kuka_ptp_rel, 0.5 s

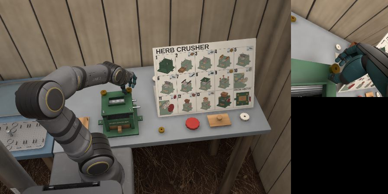R joints 74 -20 55 138 23 18 -3, 401 -102 146, 0 0 -100, 85 -52 0, 31, tips 13 17 105, 18 61 106, 4 60 105. Torso joints 531. Base. Camera -371 -164 956, 66 0 -75, -6 -100 -5

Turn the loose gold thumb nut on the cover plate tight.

PTP_REL {A1 -13.96, A2 14.98, A3 -26.64, A4 -11.29, A5 22.78, A6 27.44, A7 -76.03}
GRIP(30.2)
